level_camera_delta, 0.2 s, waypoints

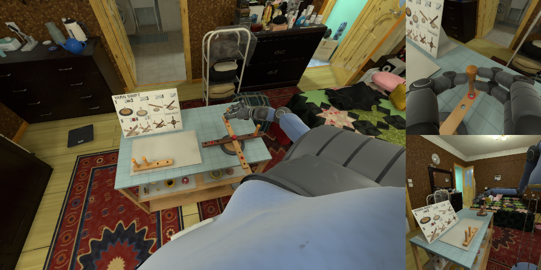R 165 766 780, -63 51 59, 69 1 73, 11, tips 0 -20 159, 15 15 160, -15 13 160. Base. Head -34 52. Camera 941, 0 80 61, 100 0 0

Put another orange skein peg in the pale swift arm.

R503504499499500500489t500513493i500490495m500488493 B500500500
